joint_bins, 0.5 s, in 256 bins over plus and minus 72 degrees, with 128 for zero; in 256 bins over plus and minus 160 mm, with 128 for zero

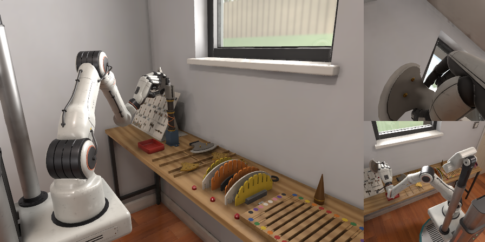R joints -54 39 99 82 -122 9, 645 474 339, 100 0 1, -1 0 100, 32, tips 20 31 176, 20 104 178, 9 64 89, -15 61 80, -31 59 72. Torso joints 369. Base. Camera -50 -785 555, 51 81 -29, 84 -55 -4

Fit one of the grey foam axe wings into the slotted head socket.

128 136 127 133 121 137 31 128 128 128 128 128 128 128 128 128 128 128 128 128 128 128 128 128 128 128
